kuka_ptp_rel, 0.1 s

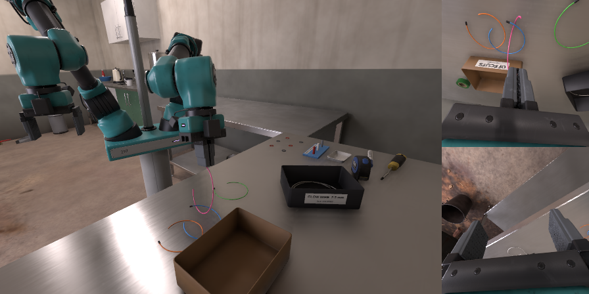R joints -2 21 111 -26 52 31, 551 -328 203, 0 0 -100, 20 98 0, 94. L joints -23 65 51 -23 59 42, 827 -26 149, 23 -7 -97, -15 98 -11, 2. Camera 1243 -209 363, -82 44 -37, 49 87 -4

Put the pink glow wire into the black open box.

L: PTP_REL {A1 -0.20, A2 0.62, A3 -1.36, A4 0.58, A5 0.94, A6 -6.75}
L: GRIP(0.0)
